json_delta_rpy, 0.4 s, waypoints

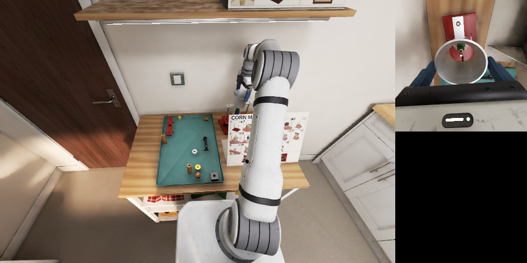R 706 -135 1130, 0 0 -100, -98 -19 0, 100. Base. Head -2 50. Camera 1 147 1638, 65 -2 -76, -4 -100 0

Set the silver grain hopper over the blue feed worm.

{"arm": {"position": {"x": 0.2, "y": -0.1, "z": -51.2}, "grip": 0.82}}
